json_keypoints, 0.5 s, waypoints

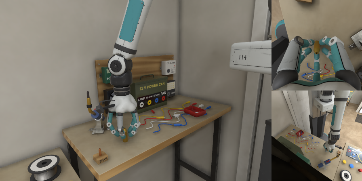R 494 -217 899, 0 0 -100, -31 -95 0, 33, tips 0 -25 146, 24 -8 146, 14 20 146, -14 20 146, -24 -7 146. Camera 529 363 1194, -14 -96 -23, -99 15 -4
{"arm": {"points": [493.6, -216.8, 1018.5, 502.0, -191.3, 898.5, 485.3, -241.9, 898.5], "thumb": [0.0, -24.7, 146.2], "index": [24.1, -8.0, 146.4], "middle": [14.3, 19.7, 146.2], "ring": [-14.5, 20.2, 146.3], "little": [-23.7, -7.4, 146.3]}}

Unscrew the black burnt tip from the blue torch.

{"arm": {"points": [495.6, -216.9, 1129.9, 514.6, -198.6, 1009.8, 475.2, -234.8, 1010.0], "thumb": [0.0, -24.9, 146.2], "index": [24.2, -8.2, 146.3], "middle": [14.3, 20.1, 146.2], "ring": [-14.5, 20.0, 146.3], "little": [-24.3, -7.4, 146.0]}}
